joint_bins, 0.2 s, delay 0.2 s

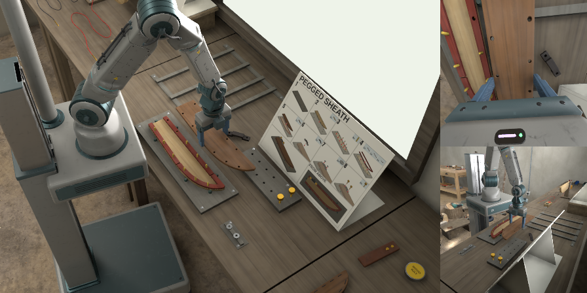R joints 28 30 21 134 -31 21 -82, 414 -54 873, -1 0 -100, 97 22 -1, 84. Torso joints 553. Base. Camera 16 -1191 2190, 23 62 -75, 93 -36 -1

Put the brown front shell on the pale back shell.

128 129 128 127 128 128 128 171 128 97 128 128
